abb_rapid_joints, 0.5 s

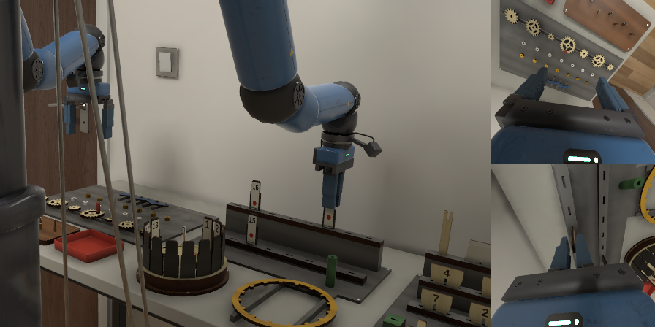R joints 12 22 70 0 -91 -87, 556 -320 133, 0 0 -100, -97 26 0, 16. L joints 9 23 84 0 -107 -9, 565 296 224, 0 0 -100, 0 100 0, 94. Torso joints 845. Base. Camera -555 -462 455, 93 29 -22, 31 -95 6
T_ROB_R: MoveAbsJ [12.5,21.7,69.8,0.2,-91.4,-87.4], vmax, fine, tool0;
T_ROB_R: g_MoveTo 15.9;
T_ROB_L: MoveAbsJ [9.5,23.2,83.7,0.0,-106.9,-9.5], vmax, fine, tool0;
T_ROB_L: g_MoveTo 94.0;
Set_torso [845.0];
Set_base [0.0,0.0,0.0];

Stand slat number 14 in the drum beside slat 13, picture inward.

T_ROB_R: MoveAbsJ [12.3,21.6,69.6,0.1,-91.1,-87.3], vmax, fine, tool0;
T_ROB_R: g_MoveTo 0.0;
Set_base [0.0,-0.1,0.0];
